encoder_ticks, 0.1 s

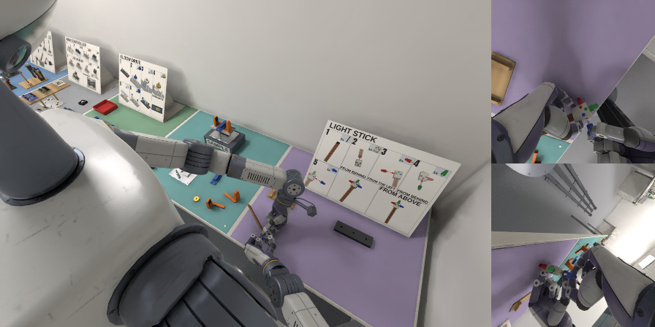R joints 4 56 -67 114 51 -1 -125, 333 -91 71, 86 43 -28, -51 76 -39, 0, tips 17 34 106, 19 55 108, 6 45 63, -10 43 56, -22 42 51. L joints 48 -8 -81 49 68 -90 42, 357 -90 36, -87 19 -46, -43 16 89, 16, tips 15 -24 124, 15 -65 126, 7 -45 65, -10 -42 58, -21 -41 53. Torso joints 804. Base. Camera 83 -269 810, 48 45 -76, 64 -76 -5
2090,2683,1288,3347,2626,2034,624,0,17,34,106,19,55,108,6,45,63,-10,43,56,-22,42,51,2590,1957,1130,2607,2824,1018,2525,16,15,-24,124,15,-65,126,7,-45,65,-10,-42,58,-21,-41,53,804,0,0,2048

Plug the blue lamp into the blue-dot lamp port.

2128,2688,1243,3339,2635,2057,630,0,18,41,103,20,49,104,6,45,63,-10,43,56,-21,42,51,2590,1956,1130,2604,2824,1018,2523,0,16,-30,123,16,-60,125,7,-45,65,-10,-42,57,-21,-41,53,803,0,0,2048
